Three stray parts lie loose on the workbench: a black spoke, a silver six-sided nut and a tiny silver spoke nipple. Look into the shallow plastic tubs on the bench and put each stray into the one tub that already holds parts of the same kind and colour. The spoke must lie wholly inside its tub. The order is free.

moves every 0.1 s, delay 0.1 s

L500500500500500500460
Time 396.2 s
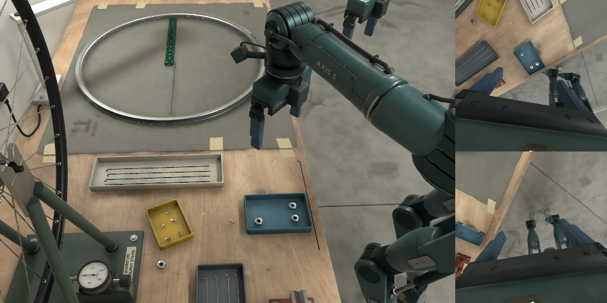C547 R580637470500600500568500574110e640596513 L524634391500600500568500573110e567585329

L504506493500500500460
L510514484500501500460
L513521478500503500460e512522478
L513525476500503500460e522500482
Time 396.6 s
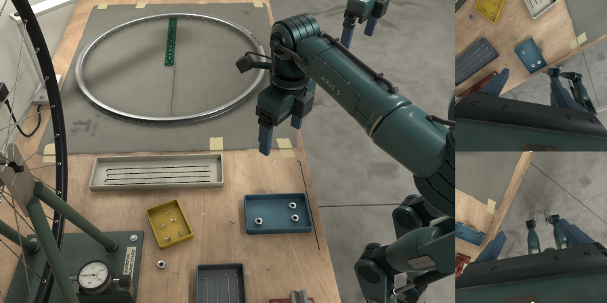C547 R580637470500600500568500574110e640596513 L527639385500600500569500572078e569592323

L513527475500503500460e527486486
L508532472499503500460e524488488
L501539470499504500460e517494491
L491544475500504499467
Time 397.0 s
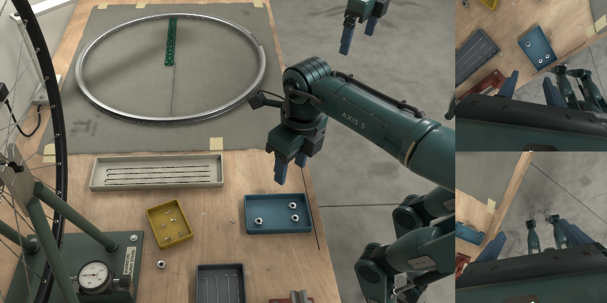C547 R580637470500600500568500574110e640596513 L530654373499600500573500568042e579587318

L482545482500504499500
L474543491499505500500
L469541500499505500500
L467539509500504500500
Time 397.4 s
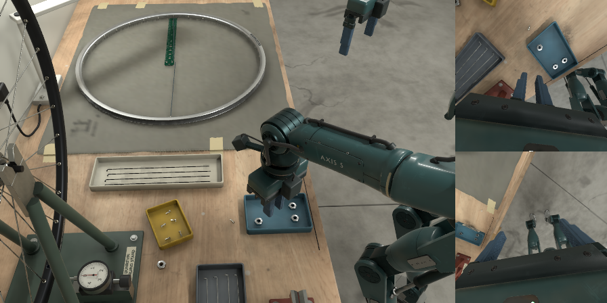C547 R580637470500600500568500574110e640596513 L520672369501600500578500563018e572597319

L467537515500504501500
L471534519500504501500
L476531522499503500500
L483525521499502500500
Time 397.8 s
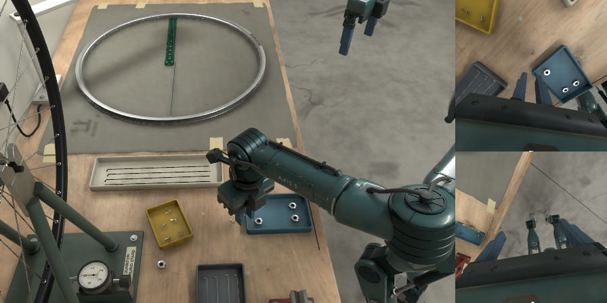C547 R580637470500600500568500574110e640596513 L507688377501600500581499558018e561619326

L489518517500501501500
L495509510
hold
hold
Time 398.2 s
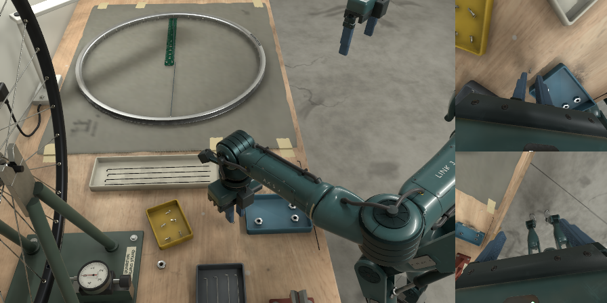C547 R580637470500600500568500574110e640596513 L504693381500600500582500557018e558627330

L500500500
hold
L499502500
L498504499
L498506499
L499506499
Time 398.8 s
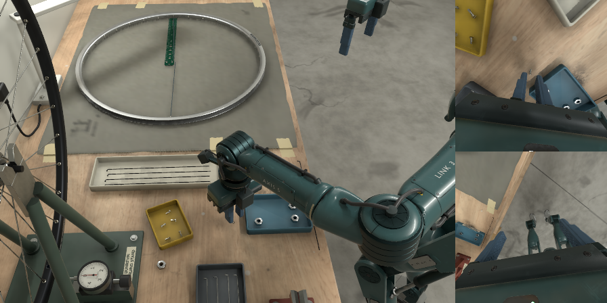C547 R580637470500600500568500574110e640596513 L504694381500600500582500558018e558628331

L499505500
L500505500
L500505500
L500505500
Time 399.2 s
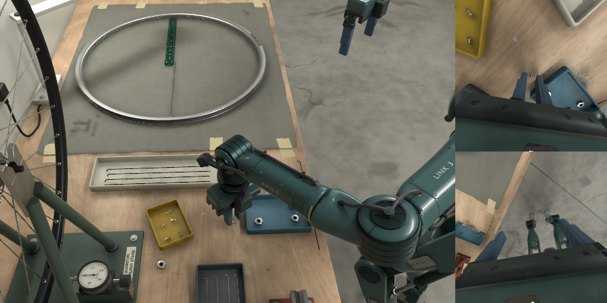C547 R580637470500600500568500574110e640596513 L504696381500600500582500558018e558629331

L500505500
L500505500
L500505500
L500505500
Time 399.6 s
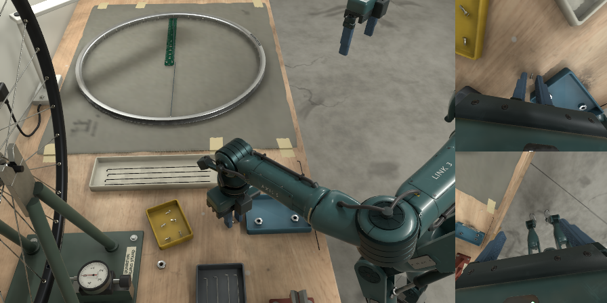C547 R580637470500600500568500574110e640596513 L503698381500600500582500558018e558630331

L500505500
L500506500
L500500500
hold
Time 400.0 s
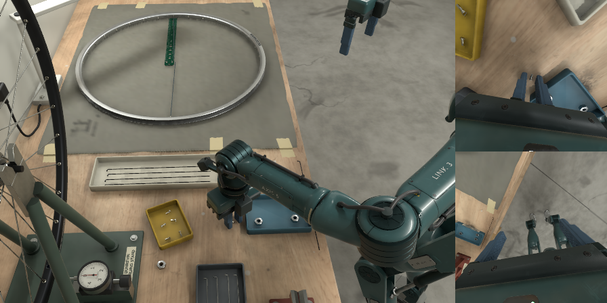C547 R581637470500600500568500574110e640596513 L504699381500600500582500558018e558630332

hold
hold
hold
hold
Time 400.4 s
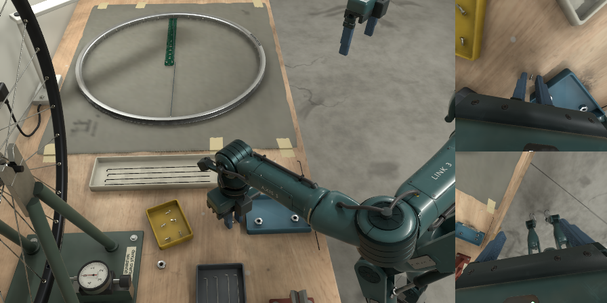C547 R580637470500600500568500574110e640596513 L504699381500600500582500558018e558630331

L500500500500501500482
hold
L500500499500500500500
hold
hold
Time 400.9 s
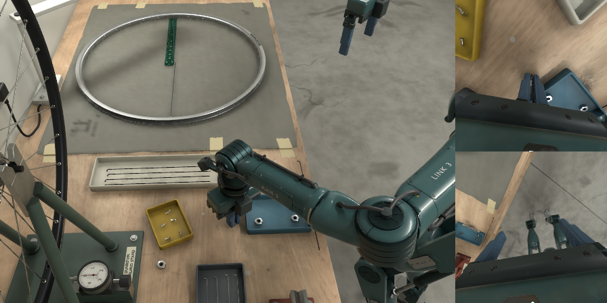C547 R580637470500600500568500574110e640596513 L504699381500600500582500557005e558630331

hold
L500497501
L500491500
L500484500
L500478500
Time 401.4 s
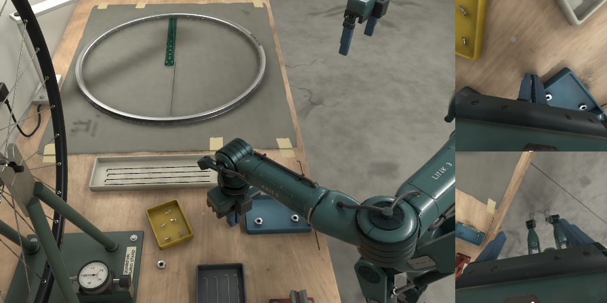C547 R580637470500600500568500574110e640596513 L504696381500600500582500557005e558628331

L500481501
L500491500
hold
hold
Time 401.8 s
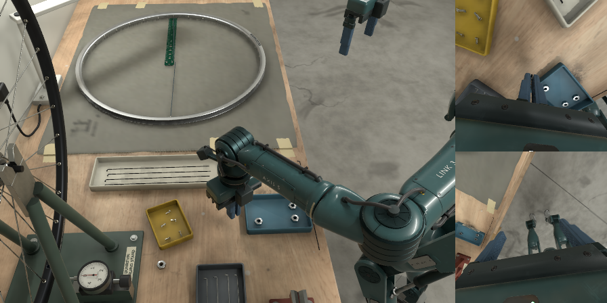C547 R580637470500600500568500574110e640596513 L504690381500600500582500557005e558626330

L500500500
L495495499
L487487498501500501500
L475483496503500502500
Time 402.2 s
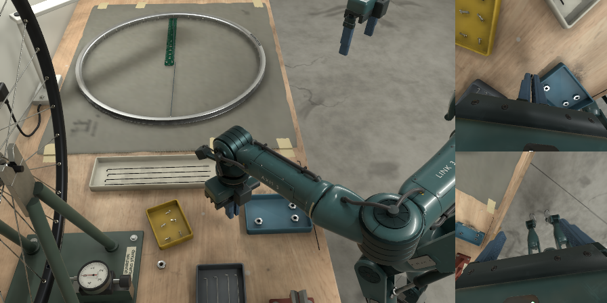C547 R580637470500600500568500574110e640596513 L501687381499600501582500557005e558627331

L464485494503500502500
L457491493503500503500
L455498493504499503500
L455505493504499503500
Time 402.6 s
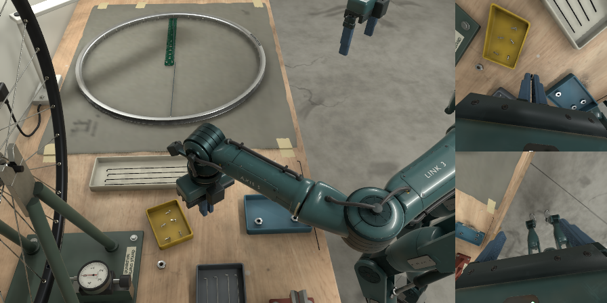C547 R580637470500600500568500574110e640596513 L483683378497600507582499558005e553633341

L457513493503500504500
L465518494502500504500
L477519496501500503500
L487514498
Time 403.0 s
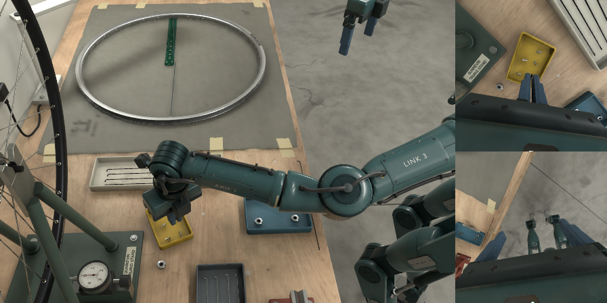C547 R580637470500600500568500574110e640596513 L469690376493599511582499558005e547635356

L495506499500500501500
hold
hold
hold
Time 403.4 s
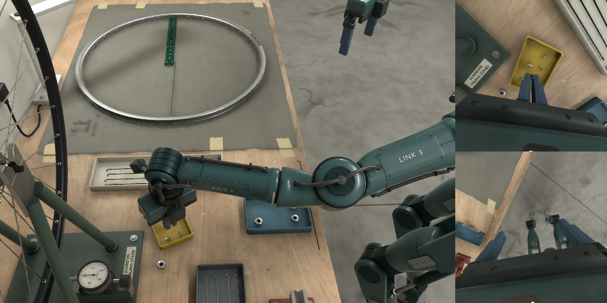C547 R580637470500600500568500574110e640596513 L467691375492599511582500558005e546635358

L499501500
L499503500
L499504500
L498504499
L498504499
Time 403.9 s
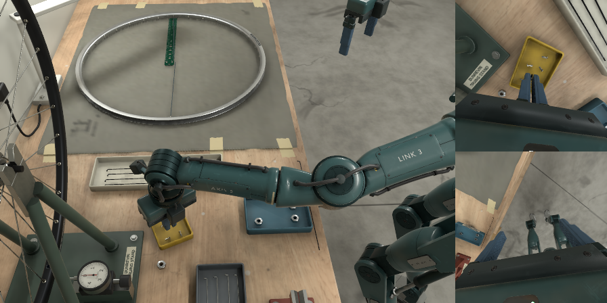C547 R580637470500600500568500574110e640596513 L467693375492599511582500558005e546635360

L498504500500500501500
L499504500
L500505500
L500506500
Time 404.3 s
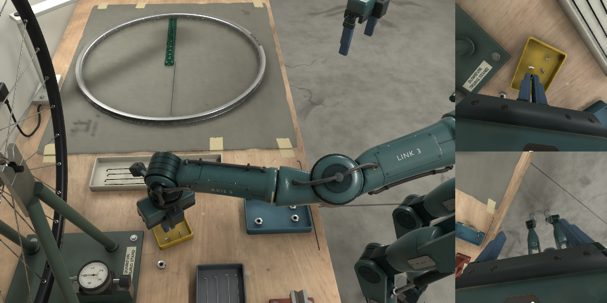C547 R580637470500600500568500574110e640596513 L466694375491599511582500558005e546636360

L500506500
L500505500
L500505500
L500505500
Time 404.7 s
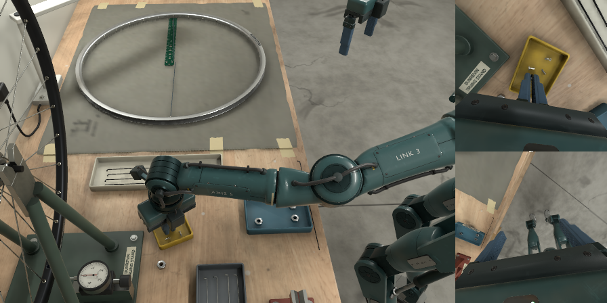C547 R580637470500600500568500574110e640596513 L466697375491599511582500558005e546637361

L500506500
L500500500
hold
hold
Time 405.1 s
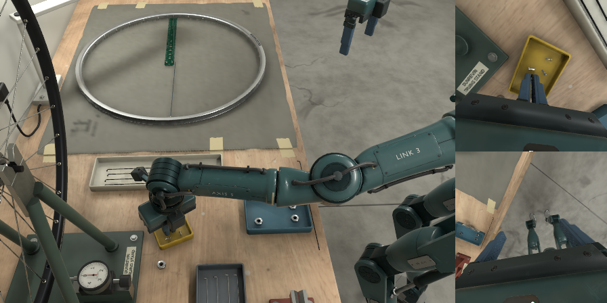C547 R580637470500600500568500574110e640596513 L466697375491599511582501558005e546637361

hold
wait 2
L500499500
L500499500500500500510
L500499500500500500508
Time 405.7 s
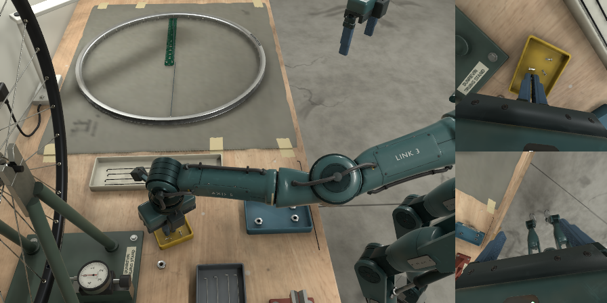C547 R580637470500600500568500574110e640596513 L466697375491599511582500558005e546637361

hold
hold
hold
hold
L500488500
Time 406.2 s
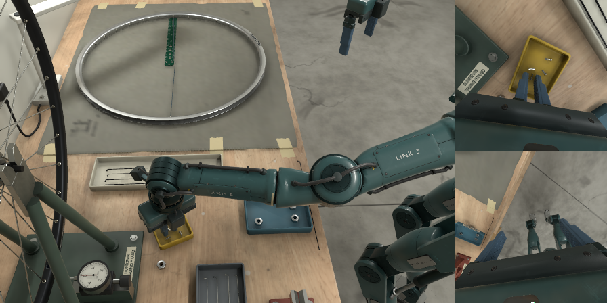C547 R580637470500600500568500574110e640596513 L466697375491599511582500558013e546637361

L500477499500499500517
L500479496500495500500
L500487493500490500500
L499492489501486500500
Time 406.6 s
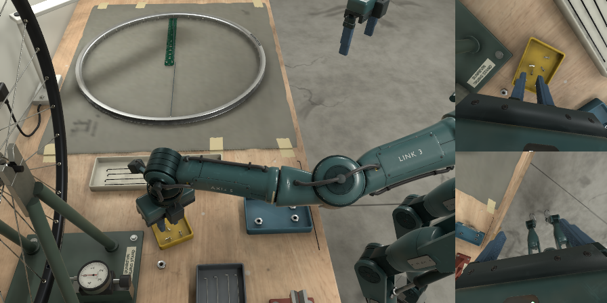C547 R581637470500600500568500574110e640596513 L466689374491599511579501562030e546635357

L499493486501484500500
L499495485501483500500
L499497485500482501500
L499499485500482501500
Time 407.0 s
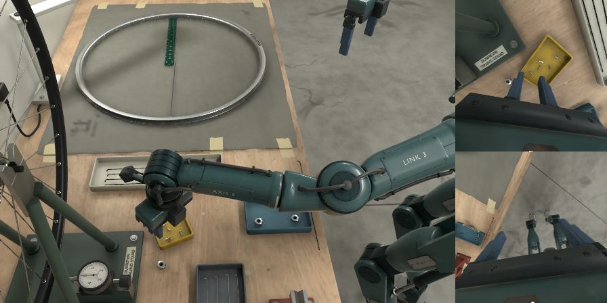C547 R580637470500600500568500574110e640596513 L466687368488599509561500579030e547634353

L499500485500483500500
L499502485500483500500
L499503485500482501500
L499505485500482501500
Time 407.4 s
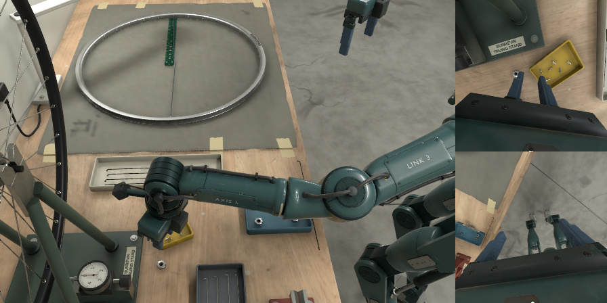C547 R580637470500600500568500574110e640596513 L465687362485599506538500593030e548634350

L499507486501483501500
L499508488500484501500
L499509490500486500500
L500510493500488500500
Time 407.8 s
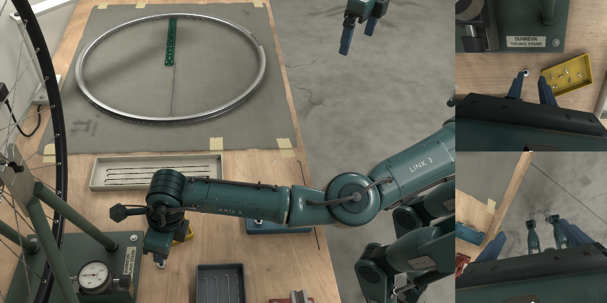C547 R580637470500600500568500574110e640596513 L465690356483599502513500599030e549635349

L500508495500491501500
L500505497
L500502499500499500500
hold
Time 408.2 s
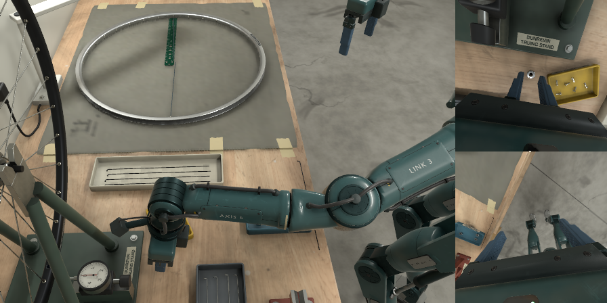C547 R580637470500600500568500574110e640596513 L465693354482598501503500600030e549636349

hold
hold
L499502500
L499504501
L499505501
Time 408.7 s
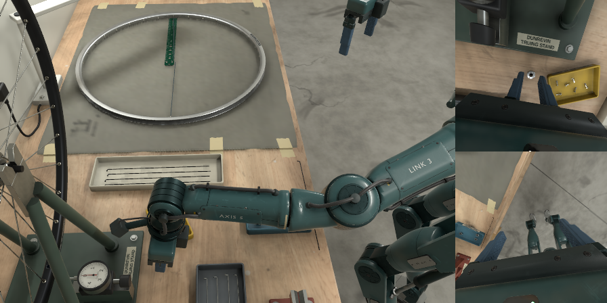C547 R580637470500600500568500574110e640596513 L465694354482598501502500600030e549636350

L499505500
L499505500499500500500
L500505500
L500505500
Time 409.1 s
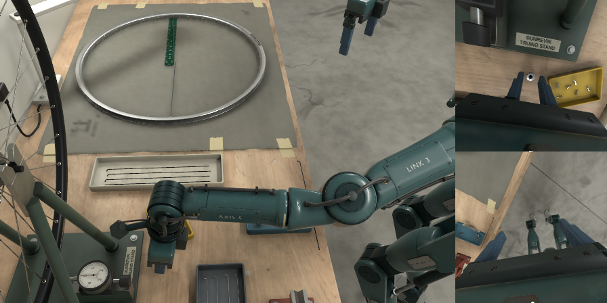C547 R580637470500600500568500574110e640596513 L464696354483598500502500600030e549637351

L500505500
L500505500
L500505500
L500505500
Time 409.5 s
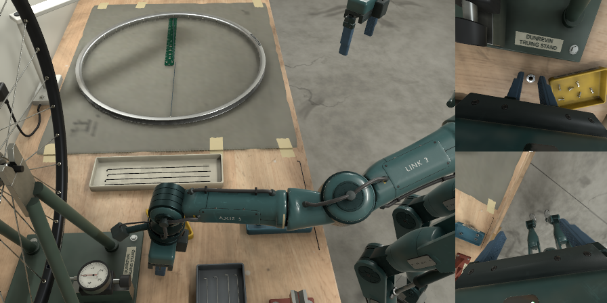C547 R580637470500600500568500574110e640596513 L464698354483598500502501600030e549638352

L500506500
L500500500
hold
hold
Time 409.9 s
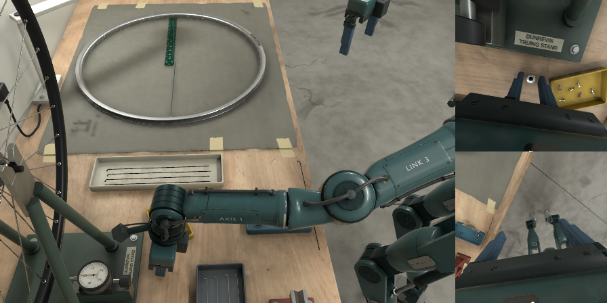C547 R580637470500600500568500574110e640596513 L464698354483598500502500600030e549638352

hold
hold
hold
L500500500500500500479
hold
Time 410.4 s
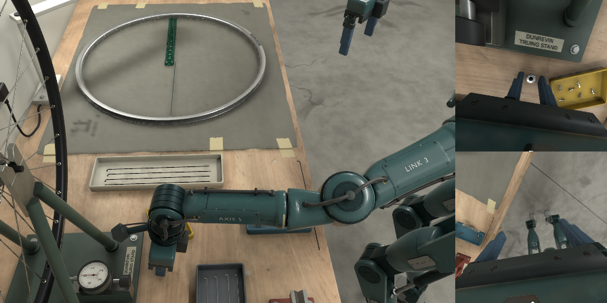C547 R580637470500600500568500574110e640596513 L464698354483598500502501600030e549638352

hold
hold
hold
hold
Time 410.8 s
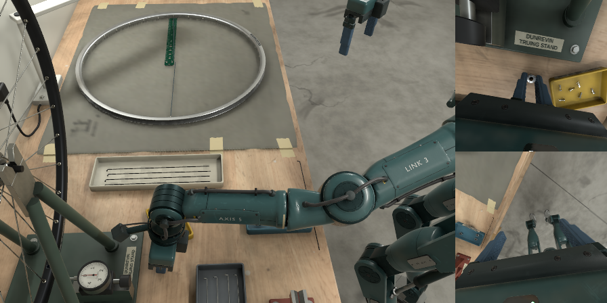C547 R580637470500600500568500574110e640596513 L464698354483598500502500600017e549638352

L500499500
L500493500
L500486500
L500480500
L500479500
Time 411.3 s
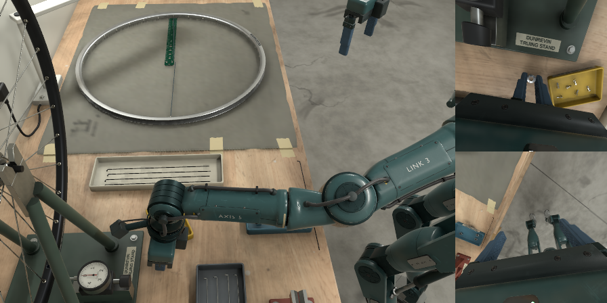C547 R580637470500600500568500574110e640596513 L464693354482598500502501600017e549636350

L500487500
hold
L500500500
hold
L503498502500501500500
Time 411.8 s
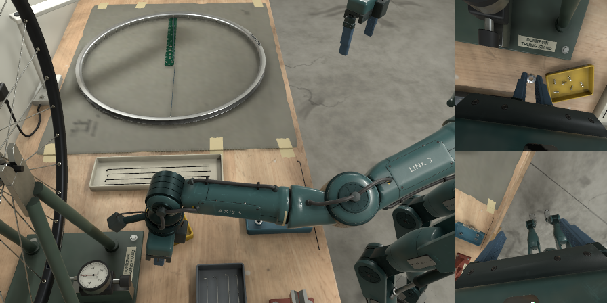C547 R580637470500600500568500574110e640596513 L464690354483598500502500600017e549635349

L511491506500506500500
L522484510501511500500
L532484515501514500500
L537487519501517499500
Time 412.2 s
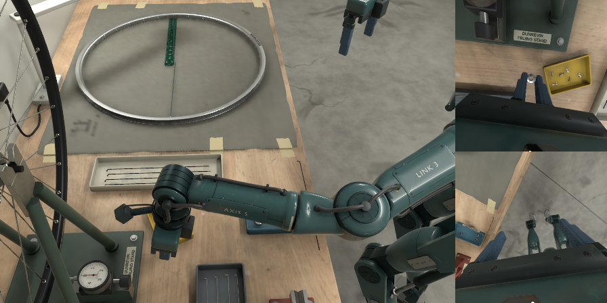C547 R580637470500600500568500574110e640596513 L471685357482598502513500599017e555633337

L538490520500518499500
L537493519500518499500
L537496519501519499500
L536498519501519499500e511446490
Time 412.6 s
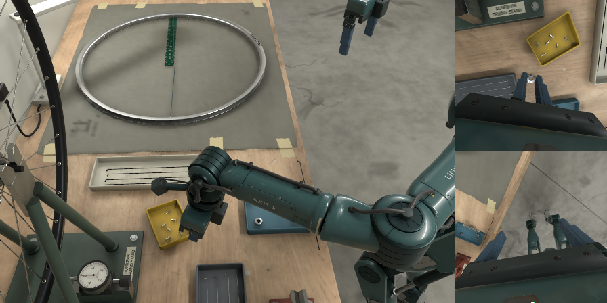C547 R580637470500600500568500574110e640596513 L487681366483598506539501592017e562615325

L535499519501518499500e510458495
L536500518501518499500e510469496
L536502517501518499500e509476497
L536504518501518500500
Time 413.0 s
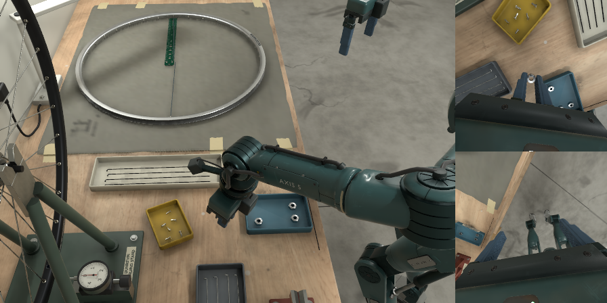C547 R580637470500600500568500574110e640596513 L503681373487599510563500578017e566600323

L536507519500518500500
L536508519500518499500
L534511517500516499500
L530513515500514500500
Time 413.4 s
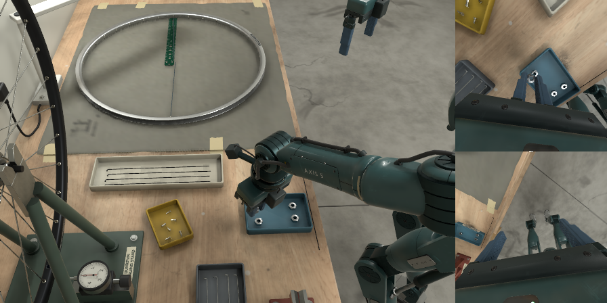C547 R580637470500600500568500574110e640596513 L519684381490599514581500558017e568595323

L524515512500511500500
L516513509500508500500
L508508504
hold
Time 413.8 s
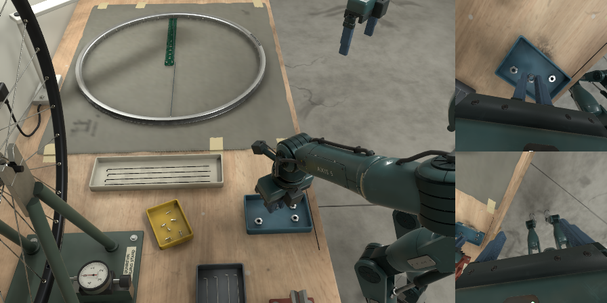C547 R580637470500600500568500574110e640596513 L529690386492599515589500545017e567597323

hold
hold
L500500500
L501502500
L502504500
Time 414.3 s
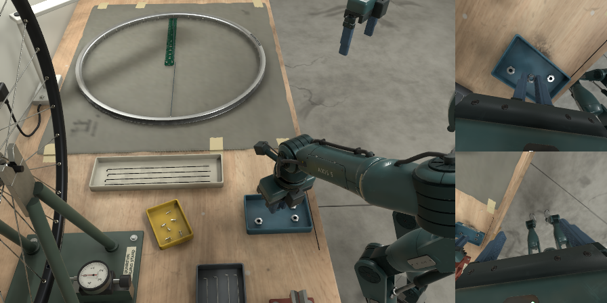C547 R580637470500600500568500574110e640596513 L529691386492599515589500545017e567597323

L502505500501500500500
L502505500
L502504500
L501504500
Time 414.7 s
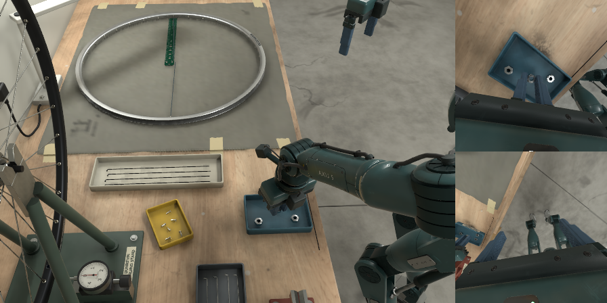C547 R580637470500600500568500574110e640596513 L530693386492598516589500545017e567598323

L501505500
L500505500
L500505500
L500505500
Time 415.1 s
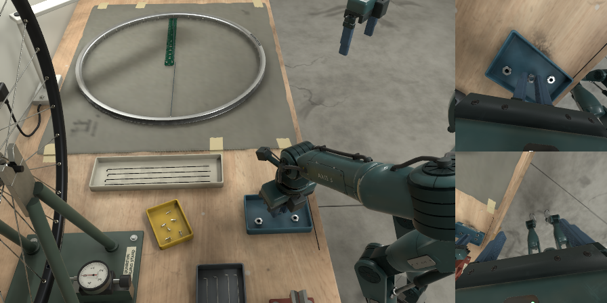C547 R580637470500600500568500574110e640596513 L530695386492598516589500545017e566599323

L500505500
L500505500
L500505499
L500505499
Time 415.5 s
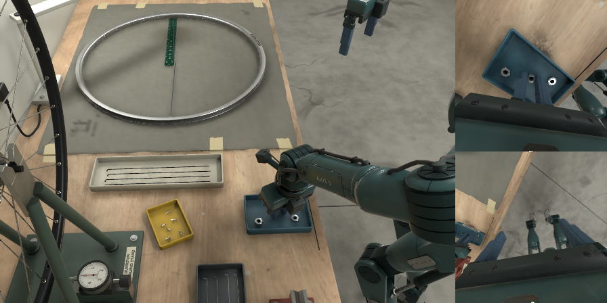C547 R580637470500600500568500574110e640596513 L530697386492598516589500545017e566601323

L500505500
L500500500
hold
hold
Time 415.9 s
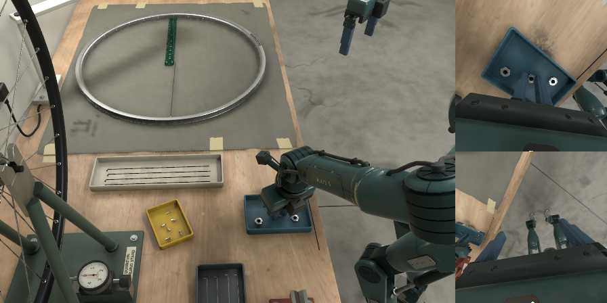C547 R580637470500600500568500574110e640596513 L530697386492598516589500546017e566601323

hold
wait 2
L500499501
L500499501500500500510
L500499500500500500506
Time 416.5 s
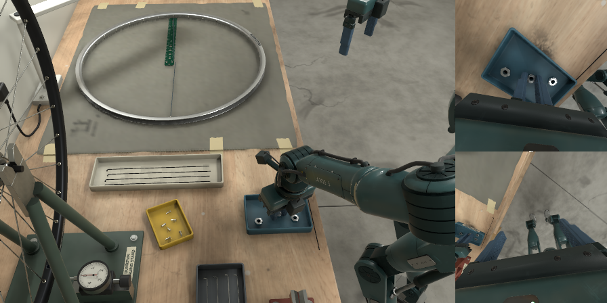C547 R580637470500600500568500574110e640596513 L530697386492598516589500545019e566601323

hold
hold
hold
hold
L500488500
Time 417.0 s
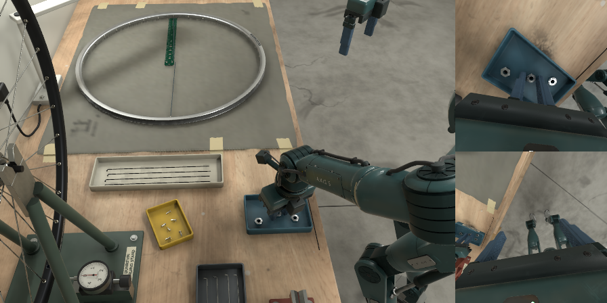C547 R580637470500600500568500574110e640596513 L530697386492598516589500546023e566601323

L501476501500501500493
L505474508499503499500
L509478517498506498500
L515484528496510498500
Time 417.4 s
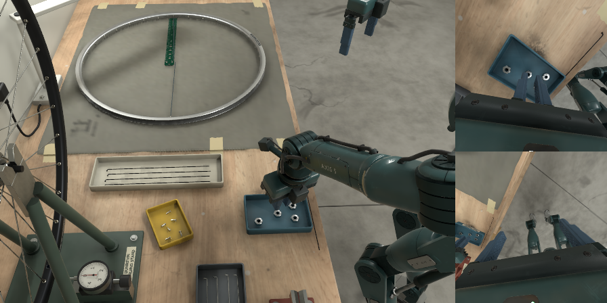C547 R581637470500600500568500574110e640596513 L532687389494599515591499541016e567597323

L521489536495514498500
L523497537494514498500
L521503535494513498500e484588520
L520511534494513498500e486579532
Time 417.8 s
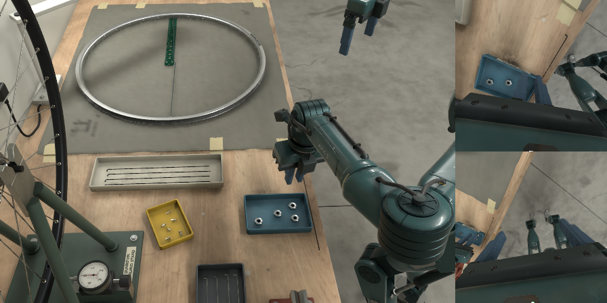C547 R580637470500600500568500574110e640596513 L541685404499600507598499522016e560625328

L520517535494514499500
L516520527495511500500
L509519516497508500500
L504512507
